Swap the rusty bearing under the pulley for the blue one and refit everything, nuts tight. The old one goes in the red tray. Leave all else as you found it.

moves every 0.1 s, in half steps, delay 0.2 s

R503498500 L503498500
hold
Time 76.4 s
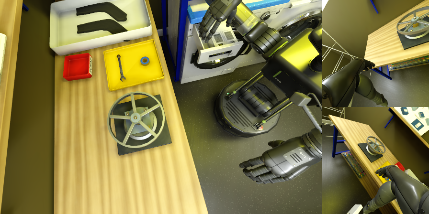C572 R550620368500600500419500441096t515488623i521606624m504606625r487607622l472604602e560629434 L568623250500600500581500559096t515512623i521394624m504394625r487393622l472396602e651610231

R502500499 L502500499
Re502496503 Le502498499
hold
Re508490511 L504498499e504490499
Re510490513 Le506490498
Re512486516 Le507484500
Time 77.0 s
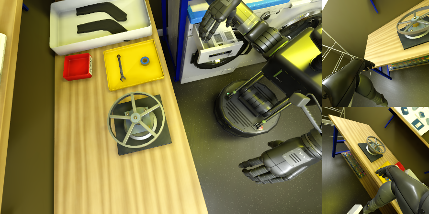C572 R549621368500600500419500441096t515488623i521606624m504606625r487607622l472604602e561629435 L568623250500600500581500558096t515512623i521394624m504394625r487393622l472396602e652609231

Re512488516 Le507486500
Re513486518 Le507484500
R502500499e514484519 Le508482501
Re517480520 Le510478500
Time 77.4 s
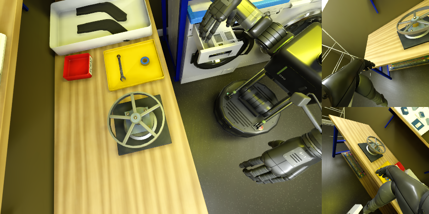C572 R550621368500600500419500441096t515488623i521606624m504606625r487607622l472604602e563626438 L568623250500600500581500559096t515512623i521394624m504394625r487393622l472396602e653606231

Re518478521 Le511478502
Re521476522 L502500499e511474502
Re522474523 Le510474503
Re522472523 Le511472504
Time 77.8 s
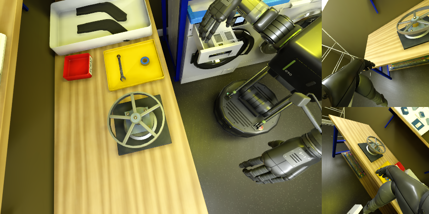C572 R549621368500600500419500441096t515488623i521606624m504606625r487607622l472604602e566622442 L568623250500600500581500558096t515512623i521394624m504394625r487393622l472396602e655602231

Re524468522 L503500500e511472504
Re524470522 Le511472504
Re520470520 Le508474504
Re520468520 Le509472506
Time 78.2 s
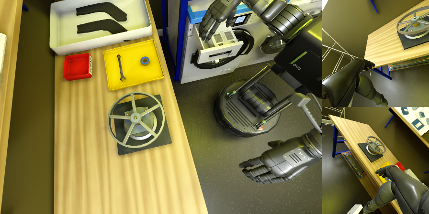C572 R549621368500600500419501441096t515488623i521606624m504606625r487607622l472604602e571617447 L568624250500600500581500558096t515512623i521394624m504394625r487393622l472396602e658596232

Re523464521 Le509468506
Re523462521 Le510468507
Re521462519 L504500499e509470506
Re520460517 Le508470507
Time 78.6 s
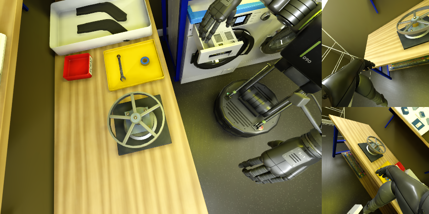C572 R549621368500600500419500441096t515488623i521606624m504606625r487607622l472604602e575610451 L568623250500600500581500559096t515512623i521394624m504394625r487393622l472396602e660590233

Re519458516 Le508470507
Re519458516 Le506470508
Re518458514 Le506468508
Re517458513 L503498500e505470506
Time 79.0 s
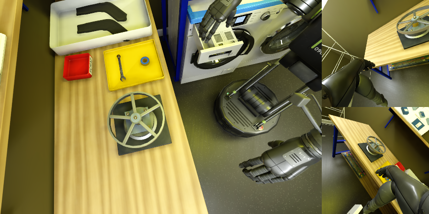C572 R549621368500600500419501441096t515488623i521606624m504606625r487607622l472604602e579602454 L568624250500600500581500559096t515512623i521394624m504394625r487393622l472396602e662584235

Re514458512 Le505472506
Re513458510 Le503472508
Re513458510 Le503470508
Re512458509 Le502472506
